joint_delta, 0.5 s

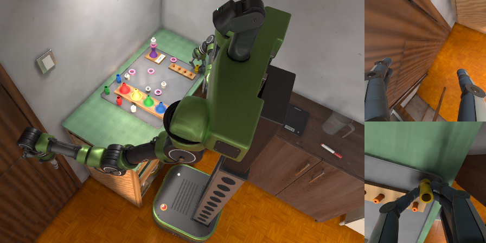R joints 72 13 83 40 -91 97, 296 -643 52, 0 0 -100, -97 -24 0, 18, tips 0 -18 146, 12 17 147, -12 17 148. L joints 12 36 64 0 -111 0, 707 353 145, 47 10 -88, -86 -18 -48, 126, tips 0 75 145, 12 -74 147, -12 -74 147. Torso joints 718. Base. Camera 4 596 1325, 14 -53 -84, -92 -39 9

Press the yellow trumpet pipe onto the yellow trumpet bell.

R427447675499447622485t500505498i500495497m500495498 L500500499500500500500 B500500500
